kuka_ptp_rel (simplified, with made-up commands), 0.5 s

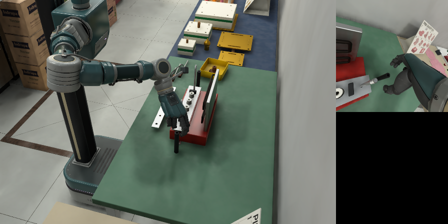R joints 115 61 -123 112 -122 78 -82, 544 -306 133, 0 0 -100, 74 -67 0, 66, tips 15 6 124, 23 87 125, 7 88 125, -10 41 66, -21 40 59. Torso joints 642. Base. Camera 733 -1131 918, -20 74 -65, 96 27 1

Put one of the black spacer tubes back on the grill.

PTP_REL {A1 -1.53, A2 -0.31, A3 -0.56, A4 -0.39, A5 -1.53, A6 -0.83, A7 0.67}
GRIP(58.7)
SET_thumb({thumb_x 0.1, thumb_y 5.8, thumb_z 0.0})
SET_index({index_x 0.1, index_y -5.8, index_z 0.0})
SET_middle({middle_x 0.0, middle_y -5.3, middle_z -0.1})
